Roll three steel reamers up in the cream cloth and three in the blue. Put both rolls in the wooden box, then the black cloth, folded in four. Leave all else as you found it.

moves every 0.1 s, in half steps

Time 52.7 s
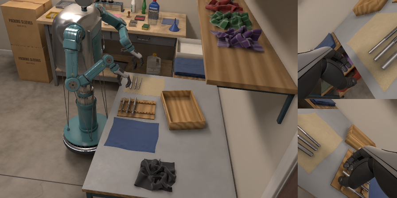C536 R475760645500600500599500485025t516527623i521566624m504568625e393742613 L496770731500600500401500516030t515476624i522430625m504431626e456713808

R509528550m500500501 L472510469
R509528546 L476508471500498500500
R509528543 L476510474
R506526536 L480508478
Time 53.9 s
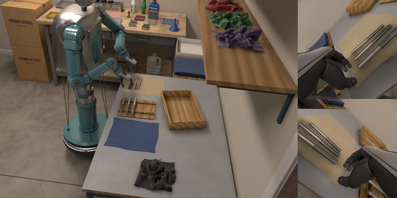C536 R478777664500600500599500485030t515525624i521569625m504569626e395746628 L486778720500600500401500514030t515476624i522430625m504431626e455723798

R500520514 L494514494
R501514510 L496512495
R501508506 L497508498
hold
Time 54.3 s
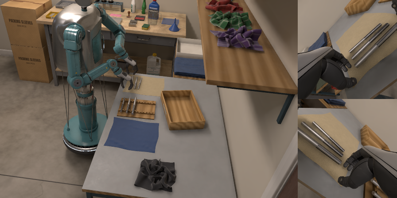C536 R478780666500600500599500485030t515525624i521569625m504569626e394746629 L485780719500600500401500514030t515476624i522430625m504431626e455724796

hold
R500500500
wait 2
R503504499 L502504501
R503506499 L503506499
R503508499499500497500 L503510499
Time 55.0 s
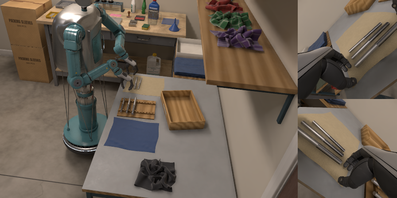C536 R479781666500600500599500485030t515525624i521569625m504569626e394746629 L486781720500600500401500514030t515476624i522430625m504431626e455724796

R501512498 L501512498499500497500
R501514498 L501512498
R501512498501500498500 L503512499
R501508498 L502510501
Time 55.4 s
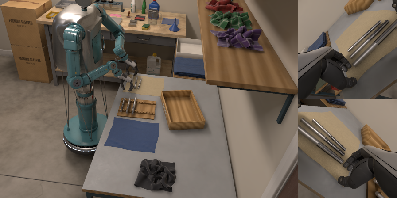C536 R479783666502600500599498485030t515525624i521569625m504569626e394746629 L486784719501600500401501514030t515476624i522430625m504431626e454725796

R500506500 L500506500
R500506500 L500504500
L500504500
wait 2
R503504499t500505500i500495500m500494500 L503504499t500495500i500505500m500505500
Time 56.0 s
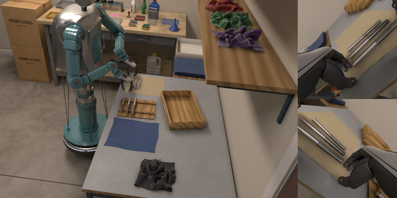C536 R479784666502600500599498485029t515524624i521569625m504569626e393746629 L486784719501600500401501514030t515476624i522431625m504431625e454725796

R504504500 L504504500
R506504499i500495500m500494500 L507504500i500505500m500505500
R506504499t500504500i500495500m500494500 Lt500496500i500505500m500505500e507496500
R506504499t500504500i500495500m500494500 L506504501t500496500i500505500m500505500
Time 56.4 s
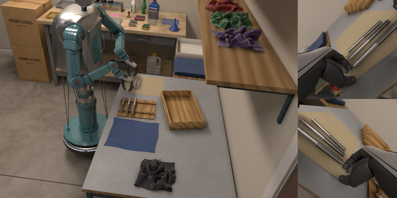C536 R480784666502600500599498485017t515529624i521562626m504561626e394746629 L487784719501600500401502514018t515471624i522437626m504438626e454725796

R506504499t500504500i500494500m500494500 L506504501i500505500m500505500
R506504499t500505500i500494500m500494499 L506504501t501496500i500506500m500506500
R506506499t500505500i500494500m500494499 L504504500t500495500i500506500m500505500
R506506499t500505500i500494500m500494500 L506504499i500506500m500506500
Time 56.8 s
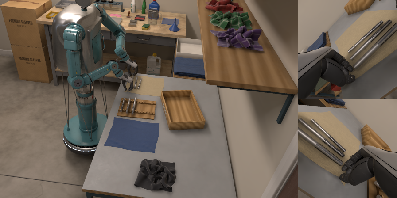C536 R481784666502600500599498485006t515533625i521555626m504554625e395746629 L488784719502600500401502514008t515467624i522444626m504444626e455725795

R507506497t500506500i500494500m500495500 L507504500t500495500i499506500m500506500
R507506497t501506500i500493499m500495500 L506504501t500495500i500506500m500506500
R506506499t500507499i500494498m500495499 L506506501t500494499i500507498m500506499
R504506498t500507500 Lt500493499m500505499
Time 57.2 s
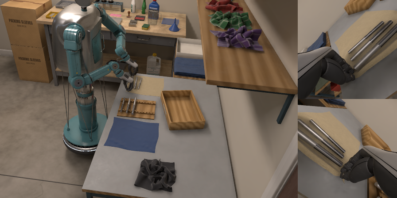C536 R482784666502600500599498485000t515538625i521548625m504549626e396746630 L489784719501600499401501514000t515465625i521452625m504451626e456725795

Rt500507499 Lt501491497i499505498
Rt501509497i499496499m500497499 Lt502478492i498512495m501506497
Rt502522491i498487495m501493497 Lt504466485i497519490m501510494
Rt504532484i497479490m501489494 Lt505464482i497522488m501510493
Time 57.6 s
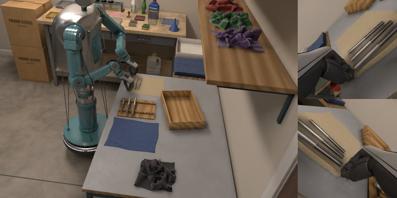C536 R483784665502600500599498486000t514542624i520548625m505545625e396746630 L490784719501600499401501514000t514461624i521454624m506453625e456725795

Rt505533482i497477488m501489493 Lm500510494
L501504503t506468484i497518490
Lt507473486
Rt505531484 Lt507473486
Li497517490
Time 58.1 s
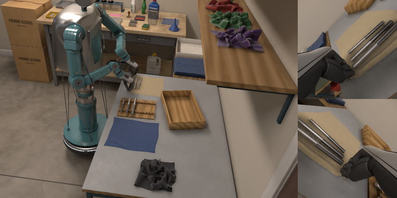C536 R483784665502600500599498485000t514544624i522547625m504544623e396746629 L490784719501600499401502514000t512454622i521457623m503453625e456725795

hold
R501500498m501492495 L501502503
R501498498 L503498502
R504492498 L504494500
R506488499 L507490500
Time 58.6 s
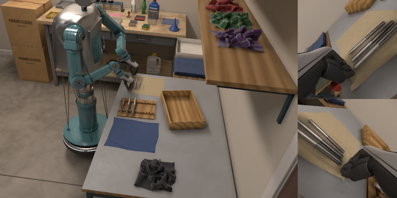C536 R483783665502600500599498485000t514544624i522547625m504544623e397747629 L490783719501600500401501514000t512454622i521457623m503453625e456724795

R507486500e512498496 L507488500
R507488500 L507488500
R507490500 L508488498
R508490498 L510490499t505487495i499504497m502503497
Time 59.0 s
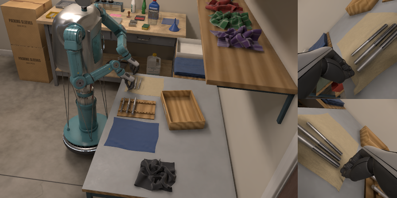C536 R485781665502600500599498485000t514544624i522547625m504544623e399746629 L492780719501600500401501514000t512454622i521457623m503453625e457723795

R513488498499500502500 L511490497
R513488498 L513490498t507475487i498513492m502508494
R513490498 L514490497501500503500t506480490i498512494m501509495
R513492498502500501500t501498501i499503501m500506502 L513490498t504489495i500506498m499506497
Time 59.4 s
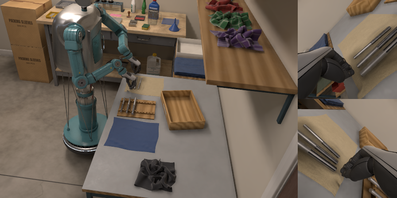C536 R487778665501600500599499485000t514544624i522548625m504544623e402746630 L495778718500600500401500514000t513453622i522455623m506448626e458722794

R510494499 L510494499t502497498i501501500m497504498
R506498499 L507496500t501505501i501496502m498501500
R501500498499500502500t501511496i499492497m500499499 Lm499500500
R500500500t502511496i499493497m500498499 Lt501504500
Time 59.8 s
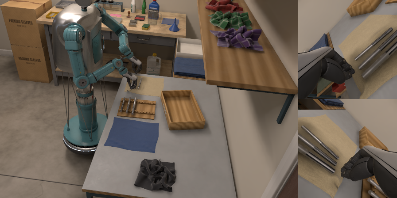C536 R488778664500600500599500485000t514542624i521550626m504549625e403746630 L496777718500600500401500514000t512456622i523453625m503449626e459722794

Rt501507498i500496498m500499499 Lt501503500
Rt501502499i500499499m500501500
hold
Ri500497499m500499500
Ri500497499m500499500
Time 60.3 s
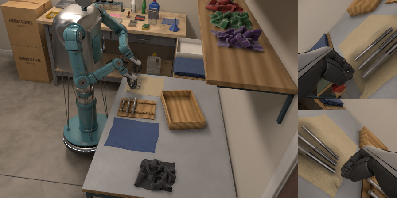C536 R488778664500600500599500485000t514542624i522551625m504550625e404746630 L496777718500600500401500514000t513458622i523451625m503449626e459722794

R494500501t501495500i500505501m500507501 L496500500500502500500t500507502i501493502m500494501
R490500505500498500500t500482501i501519502m500516501 L488500500t500520502i501481502m499480502
R481500507501496498500t501476501i501526501m500524501 L478500498500504500500t501526502i500476501m500476501
R475500510499496497500t500477500i499519500m500523500 L470500495500504500500t501521500i501477499m501483499
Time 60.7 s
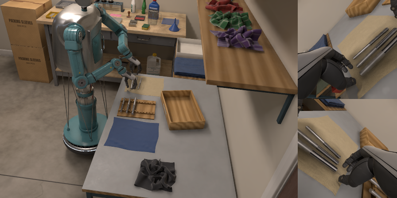C536 R485778666501600500599499487032t515523625i523572627m504569626e402746630 L493777718500600500401500516035t513479624i524431627m503428627e459722795

R470500514498496499500t500487499i498512498 L464502497500504500500i498485498m501488498e493504503
R466500517500494500500 L463502496498506499500t501504500i498493499m501494499e492504505
R466500517500494500500 L463500496499506497500e491506504
R469500516501496498500i500501500 L461500495
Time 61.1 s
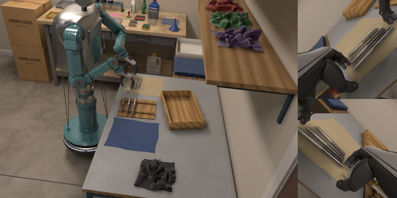C536 R479777669501600500600499491050t515515624i521579625m504580626e396746629 L485777717502600500402502520051t514486624i522420626m504420626e457723796

R473500514501496498500 L467500496500504500500t501500500i499500499
R477502511 L473500498m500500499
R483504508 L480502497
R486506508 L485508498
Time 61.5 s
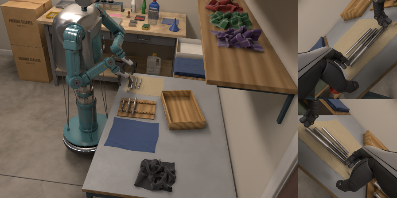C536 R474778671502600500600498492050t515514624i521580625m504580626e392746629 L479778716501600499402502521051t515486624i521420625m504421625e455725796

R489510507 L487512499
R491514506 L487516499
R491518506 L488516500
R491518504 L493516500
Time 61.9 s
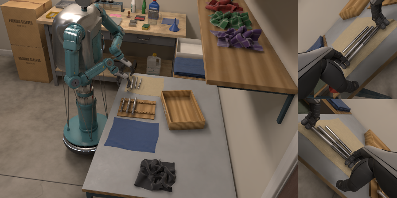C536 R472781672502600500600498492050t515514624i521580625m504580626e390746630 L477781716501600500402501521051t515486624i521420625m504420625e453727795

R493514503 L493514500
R497510501 L496510500
R500506500 L501506498
hold
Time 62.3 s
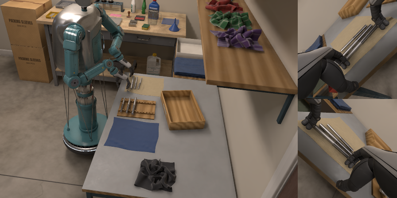C536 R471783673502600500600498492050t515514624i521580625m504580626e389746630 L476783716501600500402501521051t515486624i521420625m504420625e452727795

R504502500 L506502499
R506500499 L507500500
R506500499 L510500499
R507500500 L510500499
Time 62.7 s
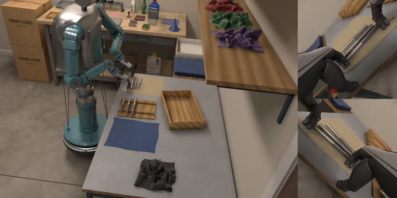C536 R472783673502600500600498492050t515514624i521580625m504580626e389746630 L478783716501600500402501521051t515486624i521420625m504421625e452727795

R510500499 L511500497
R510500499 L511500497
R510500499 L513500498
R511500497 L513500498e511494497
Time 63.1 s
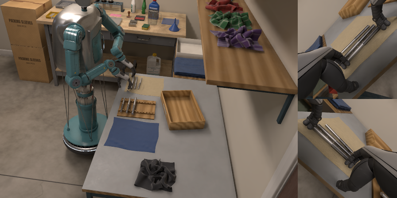C536 R475783672502600500600498492050t515514624i521580625m504580626e391747630 L480783715501600500402501521051t515486624i521421625m504421625e453727794

R513500498 L514500497e512494496
R514500500 L515500495i500500501
R514500500 L517500496
R515500498 L515500498
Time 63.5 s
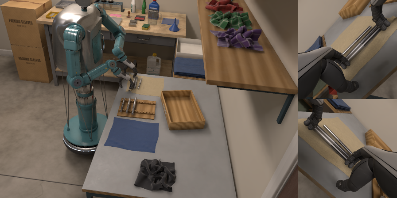C536 R477783672502600500600498492050t515514624i521579625m504580626e393747631 L484783715501600500402501521050t515486624i521421626m504421625e455726793

R515500498 L515500498
R515500498e517498496 L515500498
R514502497 L515500498
R511502497 L514500497
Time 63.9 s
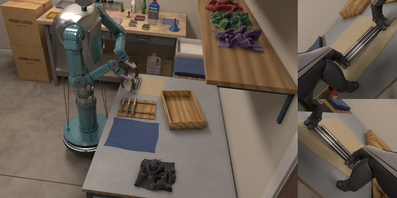C536 R480783672502600500600498492050t515514624i521579625m504579626e396746630 L486783714501600500402501521050t515486624i521421626m504421625e456725793

R512500500 L511500497
R512500500 L511500497
R510500499 L510502499i500499499
R508500498 L508502498
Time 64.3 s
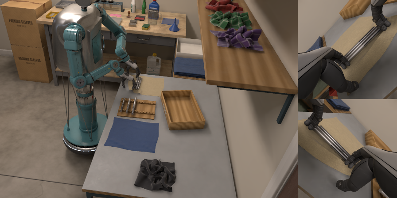C536 R482783672502600500600498492050t515514624i521579625m504579626e398747631 L489783714501600500402502521050t515486624i521421626m504421625e457725792

Rm501500499 Lm501500501
R503500499 L503500499
hold
hold
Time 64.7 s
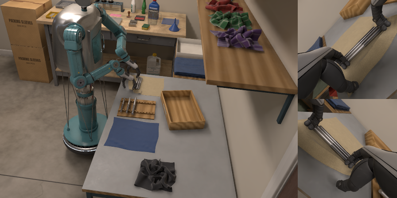C536 R483783671502600500600498492049t515514624i521579625m505579624e399747631 L489783714501600500402502521050t515486624i521421625m504421626e457725792

Rm500501501
hold
Rm500501501 Li500499501
R500502500
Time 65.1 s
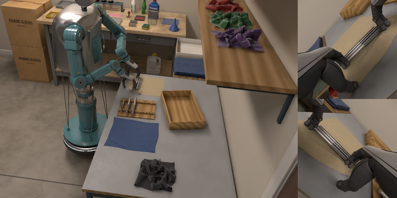C536 R483783671502600500600498492050t515514624i521579625m504579625e399747631 L489783714501600500402502521050t515486624i521421625m504421626e457725792

R500504500
R497506501 Lm500499500
R497506501m499502500
R496504500
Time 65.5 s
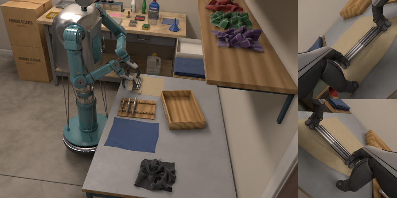C536 R483783671502600500600498492050t515514624i521579625m504579625e398747631 L489783714501600500402501521051t515486624i521420626m504421626e457725792

R494504501 Li500501500
R492502502m500501500 Lm499500500
R490500501
R487500499m501499500
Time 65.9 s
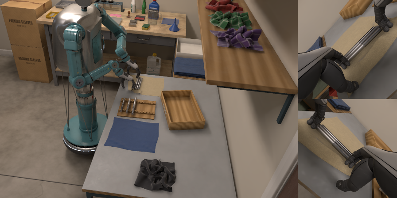C536 R481784672502600500600498492051t515514624i521580626m504581625e397747630 L489783714501600500402501521050t515486624i521421626m504420626e457725792

R486500500
R485502502 Lm501500500
R483502501m500499500
R484500499i500498500
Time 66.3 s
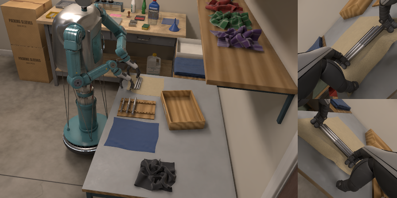C536 R477784672502600500600498492051t515514624i521580626m504580625e394746630 L489783714501600500402501521050t515486624i521421626m504420626e457725792

R484500499
R486502500
R487502502
R490500501i500501500
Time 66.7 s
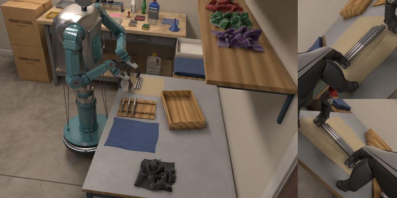C536 R475784672502600500600498492050t515514624i521579626m504579625e391746630 L489783714501600500402501521050t515486624i521421626m504420626e457725792

R491500499
R493500500
R494500501
R497498501
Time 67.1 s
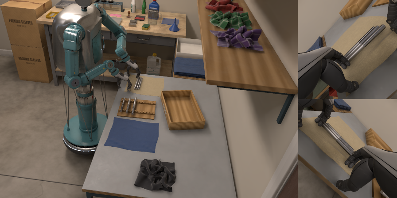C536 R473784672502600500600498492050t515514624i521580626m504579625e390746629 L489783714501600500402501521050t515486624i521421626m504420626e457725792

R500494500 Lm499500499
R501488498
R501486498
R500488500
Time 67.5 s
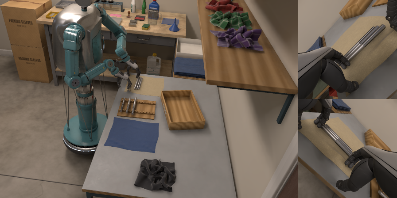C536 R473782672502600500600498492050t515514624i521580626m504579625e390746629 L489783714501600500402501521050t515486624i521421626m503421625e457725792

R500490500 Lm501500501
R504494500
R509496501
R514498500
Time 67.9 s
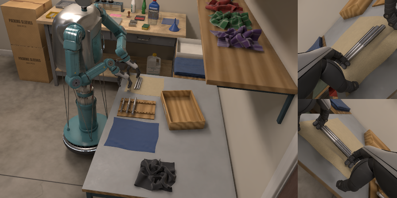C536 R474780672502600500600498492050t515514624i521580626m504579625e391746630 L489783714501600500402501521050t515486624i521421626m504421626e457725792

R520498498
R523498498
R525500497
R525500497
